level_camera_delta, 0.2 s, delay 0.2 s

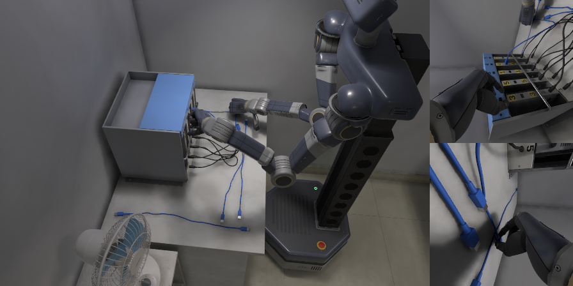R 88 1217 1244, -3 68 73, -100 -2 -2, 0, tips 15 36 124, 16 58 126, 6 44 68, -10 40 60, -21 40 54. L -105 932 846, -69 71 15, -16 6 -99, 9, tips 15 -30 125, 15 -64 125, 7 -43 74, -10 -41 66, -21 -39 59. Base. Camera 1234, -1 77 64, 100 2 0

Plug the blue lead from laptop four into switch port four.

R500484500t501505499i500493498m500501497r500502498l500501498 L500500500500500500501t500501500i500500500m500500500r500500499l500499500 B500500500
